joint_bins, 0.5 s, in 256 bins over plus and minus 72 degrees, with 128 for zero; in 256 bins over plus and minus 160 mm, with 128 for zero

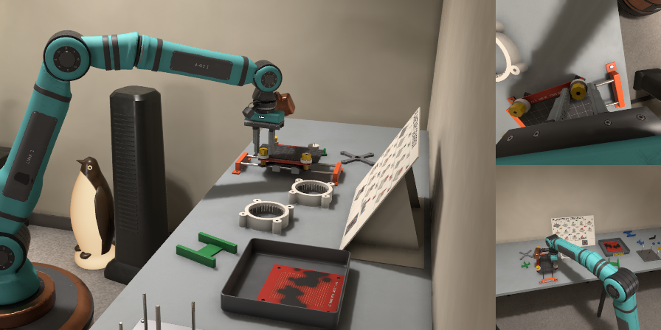R joints 1 18 84 0 77 -55, 836 -19 91, 0 -1 -100, -81 59 -1, 34. Base. Camera 358 -1676 687, 23 91 -35, 97 -24 2

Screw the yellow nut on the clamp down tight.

128 128 128 128 128 25 79 128 128 128
